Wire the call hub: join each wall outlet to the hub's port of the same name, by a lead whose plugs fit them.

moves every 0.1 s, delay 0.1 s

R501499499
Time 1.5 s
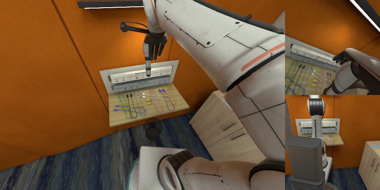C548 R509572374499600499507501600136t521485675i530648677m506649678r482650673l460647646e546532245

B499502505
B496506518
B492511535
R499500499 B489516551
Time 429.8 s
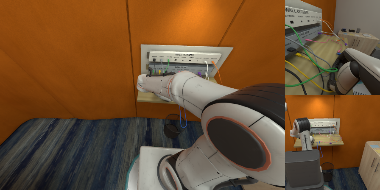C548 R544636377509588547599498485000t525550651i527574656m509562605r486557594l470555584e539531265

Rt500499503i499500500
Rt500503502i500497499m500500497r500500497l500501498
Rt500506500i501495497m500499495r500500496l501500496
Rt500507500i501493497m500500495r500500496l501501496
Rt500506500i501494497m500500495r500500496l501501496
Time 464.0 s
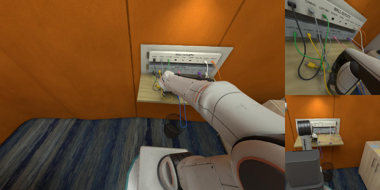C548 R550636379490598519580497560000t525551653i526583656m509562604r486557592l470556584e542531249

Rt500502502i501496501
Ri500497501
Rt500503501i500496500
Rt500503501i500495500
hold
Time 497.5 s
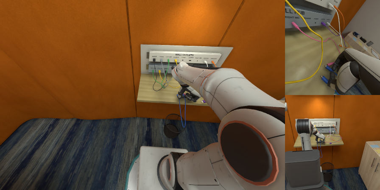C548 R577636365491600503598508516000t524554654i526580654m509561605r486557593l470555584e541531257

Rt501507497m500500495r500500496l501501496
Rm500500496r500500496l501501496
Rm500500496r500501496
Rm500500496r500501496l500501497
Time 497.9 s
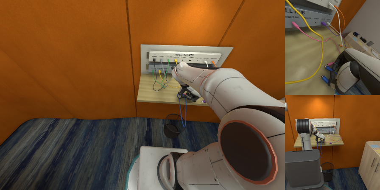C548 R577636365491600503598508516000t525556653i527578653m509562598r486557588l470557579e541531257

Rm500500496r500501496l500501497
Rm500500496r500501496l500501497
Rm500500496r499501497l500501497
hold
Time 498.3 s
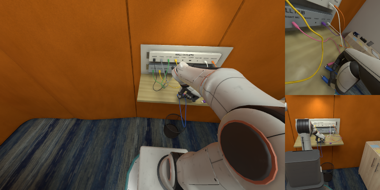C548 R577636365491600503598508516000t525556653i527578653m509562593r486558582l470558575e541531257

Rm500502498r499502498l500501499
R498504499
hold
hold
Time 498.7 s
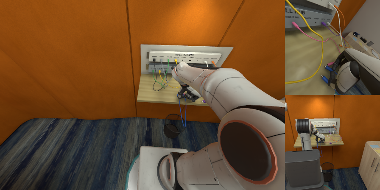C548 R577636365491600503598508516000t525556653i527578653m509563590r486560580l469559573e541531257

R499504499
hold
hold
R499501499
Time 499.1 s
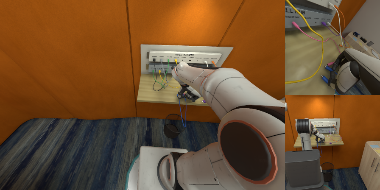C548 R577636365491600503598508516000t525556653i527578653m509564590r485560580l469559573e541531257

R499499499
R499497499
R500495500
R500494500
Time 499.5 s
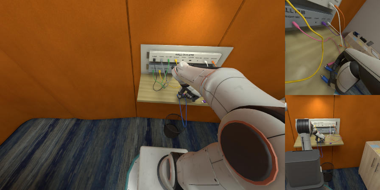C548 R577636365491600502598509516000t525556653i526578654m509564590r485560580l469559573e541531256

R501494499t500504499i500497500m500501499r500501499
Rt500502500i500499501
Rr500501500
R500500500t501503499i500498500m500499501
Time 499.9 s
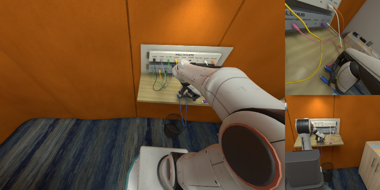C548 R577634365490600502598509516000t524555654i526579655m509564589r486561580l469559573e541531256

hold
hold
Ri501497499
hold
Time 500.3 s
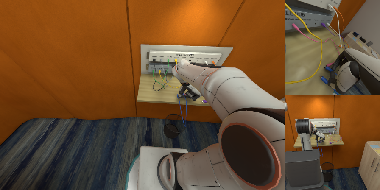C548 R577634365490600502598509516000t524556654i526579656m509563590r486561580l469559573e541531256

R500500500t501504499
hold
R500500500
Ri500496498
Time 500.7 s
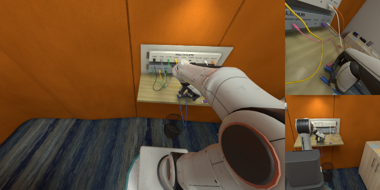C548 R577634365490600502598509516000t524556655i527579656m509563590r486561580l469559573e541531256

hold
hold
R503494501503507498500
R506488502507513496500
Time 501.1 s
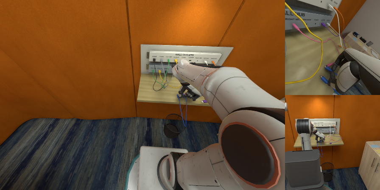C548 R577634365490600502598509516000t524556655i526579656m509563590r486561580l469559573e541531256

R507487502509515496500t501504498
R508488504509515496500t501505497i501495498
R512488512506512496500t501506497i501494497
R518487522504508498500t501507497
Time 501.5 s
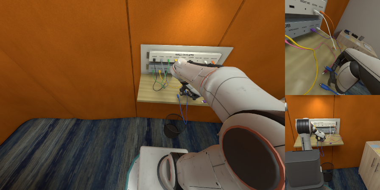C548 R580629367498599516600503495000t524556655i526579656m509563590r486561580l469559573e541531256

R524487531502504499500t501508496i501493496m500501499
R527488537t501509496i501492496
R530491540
R531494539r500501499
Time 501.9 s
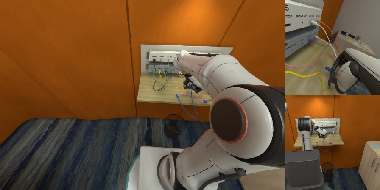C548 R590623380502598519599501487000t524557654i526578656m509564589r486561580l469559573e542531268

R531498538
R528501536
R520507529
R510510521
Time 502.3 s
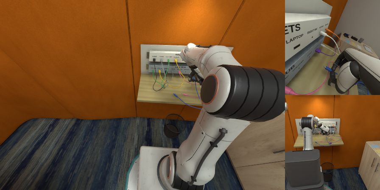C548 R603623396501598518599501487000t524557654i526578656m509564589r486562579l469559573e547535285

R503507511
R500502503
Rt501507497i501493497
Rt501504498i501496498l500500499
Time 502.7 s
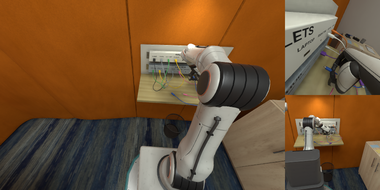C548 R606626403502598519599501487000t524557654i526578656m509564589r486562579l469559573e548538291

Rt501503498
Ri501496498m500499501l501500500
Rr500499501l501500501
R500498498
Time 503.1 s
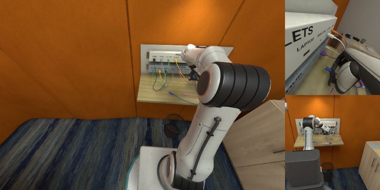C548 R606626403502598519599501487000t524556655i526579656m509564589r486562579l468559572e548537291

hold
hold
hold
R501499508500501500500
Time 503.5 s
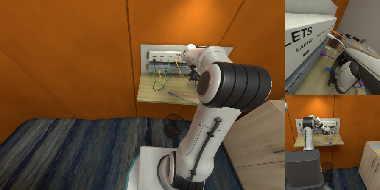C548 R606625402502598519599501487000t524556655i526579656m509563590r486561580l469559573e548537291

R501498516501502500500
R501497518501502500500
R502497515501502500500t501505498i501495498
R501498510t501506497
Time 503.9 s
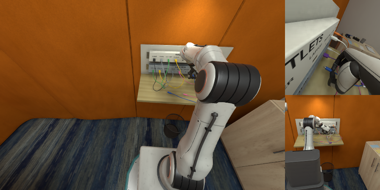C548 R606625408502598520599501485000t524556655i526579656m509563590r486561580l469559573e549540296

R501499507t501507497i501494497r499501499
R500499505t501506497m500501499
R500499505t500504498i500496498
R500499504m501500500
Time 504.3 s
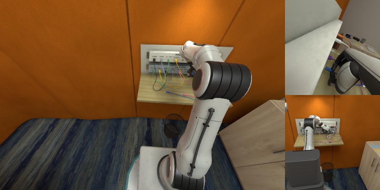C548 R607625412502598520599501484000t524556654i526578656m509564589r485561580l469559573e550542300

R501499503t501504498m500500501
R500497501503500500500r500499500
R500495499504500499500
R500494499505500499500
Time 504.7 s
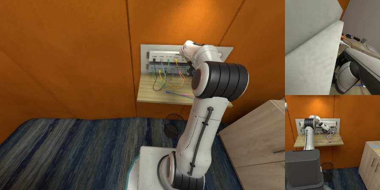C548 R607625413502598520599501484000t524556654i526578656m509564589r485561580l469559573e550542300

R500495500505500500500
R500496501
R500498502t501505498
Rt501506498i501495498r500501499
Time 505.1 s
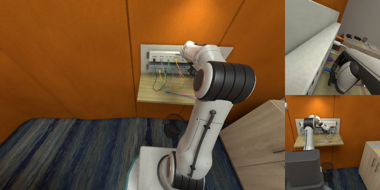C548 R607623414503596527599501484000t524556654i526578656m509564590r485561580l469559573e549540297

Rt502507497i501494497
Ri501493496m500500499
Rt502508496i501492496
R500499501t503511495i502490495
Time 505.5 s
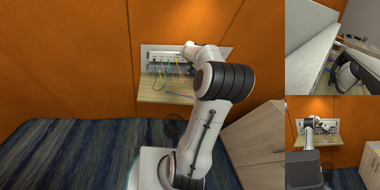C548 R607623414503596527599501484000t523557654i526578656m509564589r486561580l469559573e549541298

R500499503t504516491i503485491m500500501
R501499505t504518490i503483490
R501498506
R500497507
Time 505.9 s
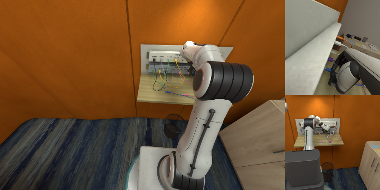C548 R607623415503596527599501484000t523558654i527578656m509564590r486561580l469559573e549541299

R499497508i499482489m500500499
R499497510
R499497511
R499498510
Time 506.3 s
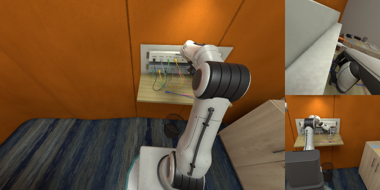C548 R608623417503596527599502483000t522559653i528578657m509564589r486561580l469559573e550542301

hold
hold
hold
hold
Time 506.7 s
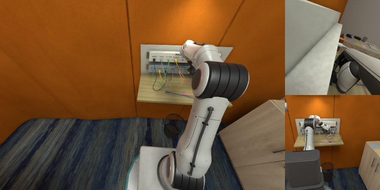C548 R608623417503596527598502483000t520560653i526578657m509564589r486561580l469559573e550542301

R500499503t507515492
R500500498t507509495i503488493m500500503r500499502l501499502
R500500497t505498499i501498498m500499506r500498504l502496505
Rt504490501i499506500m500500511r500497512l501497510
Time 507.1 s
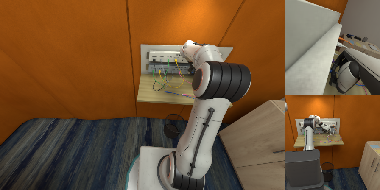C548 R608623416503596528599501483000t521559653i527578657m509564590r486561580l469559573e550541300

R499499499t503490501i499507500r500497510
R499498499t503491502i498507501m500499505l500500505
R500495496t500497500i499502500m500500503r500500503l501500503
R500490494m500500503r500500502
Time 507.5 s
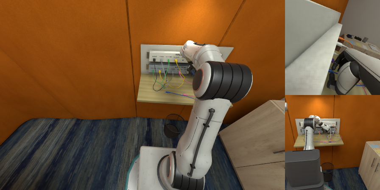C548 R608623416503596527599501484005t525548654i526585657m509563600r486557592l469556583e550541299

R500487491t500501500i500499500m500500503
R499486489500499500500
R497491481499496499500m500499502
R495495471497494499500
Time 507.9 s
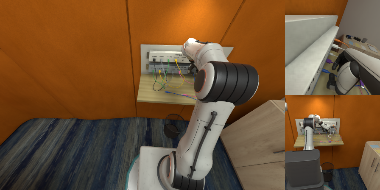C548 R608619413503596527599501484005t525548654i525585657m509563603r486557594l470556585e549539295

R493498461497491499500
R491498455496489499500
R491496450496488499500
R492495450496488499500
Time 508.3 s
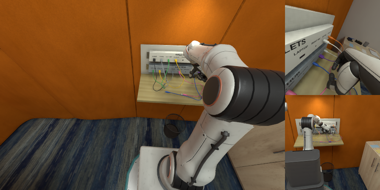C548 R604617397502597524600499498004t525548655i525585657m509562605r486557594l470556585e546533279

R493494450495488499500
R495494450495488498500
R498495451495487498500
R505497452494487499500
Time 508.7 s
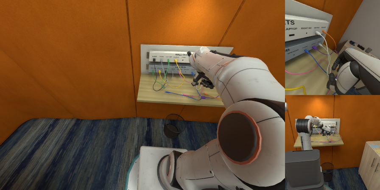C548 R601614375500598518598496517004t525548655i525585657m509562605r486557594l470556585e540531255

R519501458494487499500
R533506468495487499500
R541512482495487499500
R544517493495488498500
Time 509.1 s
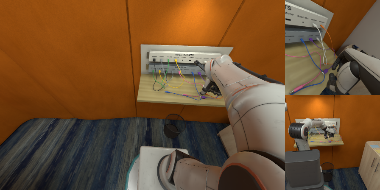C548 R608615357499599512593496537004t525548655i525585657m509562605r486557594l470556585e533533242

R541521507496491498500
R535523516497493498500
R526520518498495498500
R519514515500497498500
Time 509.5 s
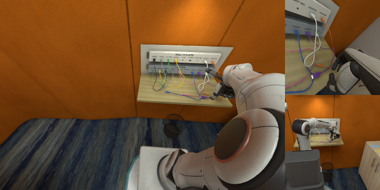C548 R626624358499600505586498552004t525548655i525585657m509562605r486557594l470556585e538531255

R510507509
R503502503500500499500
hold
hold
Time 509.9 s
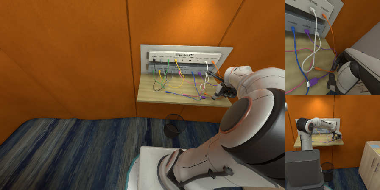C548 R631628362500600504584498554004t525548655i525585657m509562605r486557594l470556585e543531261

hold
hold
R499500501
hold
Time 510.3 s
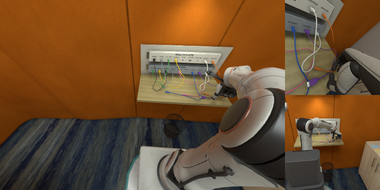C548 R631628362500600504584497554004t525548655i525585657m509562605r486557594l470556585e543531261

hold
hold
hold
R498501503500493500500
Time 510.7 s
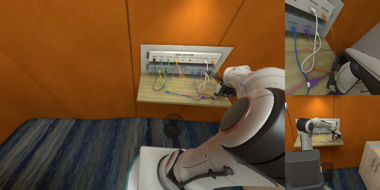C548 R631628362500600504584497554004t525548655i525585657m509562605r486557594l470556585e543531261

R497503507500487501500
R498504509499486501500
R498504509499486501500
R497505508500486501500
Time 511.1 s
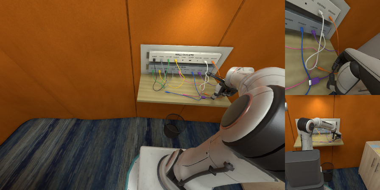C548 R630629365499600503575499566004t525548655i525585657m509562605r486557594l470556585e545531263

R497504507500486501500
R497503508500486501500
R497503508500486501500
R498502505501491501500
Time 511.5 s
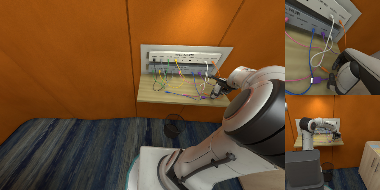C548 R629631368498600502559500581004t525548655i525585657m509562605r486557594l470556585e548532266

hold
hold
hold
hold
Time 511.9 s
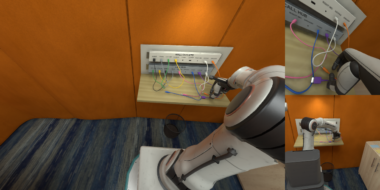C548 R629632370497600502553500585004t525548655i525585657m509562605r486557594l470556585e550532267

hold
R500500498
hold
hold
hold
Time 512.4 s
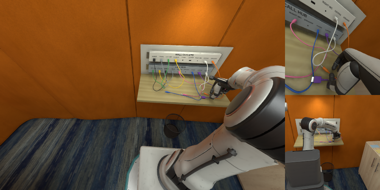C548 R629632369497600502553500585004t525548655i525585657m509562605r486557594l470556585e549532267

R497505502
R495509504
R495510503499500500500
R497508501
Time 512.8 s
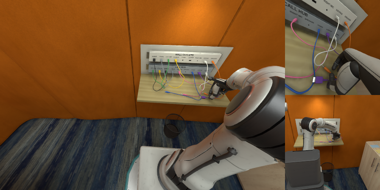C548 R628634370497600502553500585004t525548655i525585657m509562605r486557594l470556585e550532268

R499507500
R499508499
R499508499
Rt499504500i500497501
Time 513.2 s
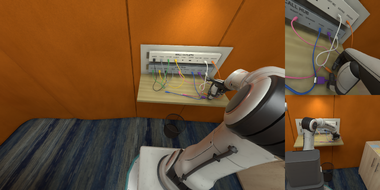C548 R627636371497600502553500585004t525548654i525584655m509562605r486557594l470556585e550532269

hold
hold
Rt500503501i500497502
hold
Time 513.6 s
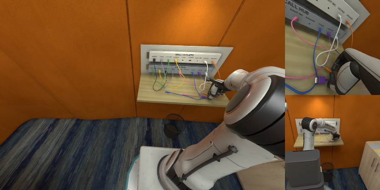C548 R627636371497600502553500585000t524551654i526581655m509562605r486557594l470556585e551532269

Rt500503501i500497502
Rt500503500i500497501
Rt500503500i500497501
Rt500499500i500497501
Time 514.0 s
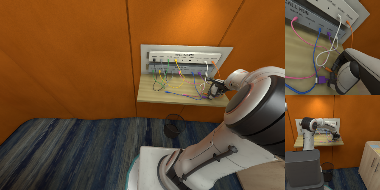C548 R627636371497600502553500585000t524554654i526578655m509562605r486557594l470556585e551532269

Rt501500500i500500501
Rt501504499i501497499m500500497r500500497l500500497
Rt501508497i501494497m500500495r500500496l501500496
Rt501508497r500500496
